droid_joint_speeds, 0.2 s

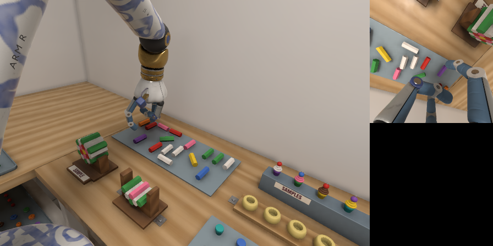R joints -4 27 7 95 2 57 -72, 533 102 934, 0 9 -100, 16 98 9, 58, tips 0 29 102, 36 20 147, -36 20 147. Torso joints 481. Base. Camera 81 -240 1252, 79 39 -48, 47 -88 7

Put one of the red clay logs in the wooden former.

[-0.12, 0.77, 0.05, -1.06, 0.02, 0.22, 0.12, 0.59, 0.000, 0.000, 0.000, 0.000, 0.000, 0.000, 0.000, 0.000, 0.000, 0.000, 0.000, 0.000, 0.00]
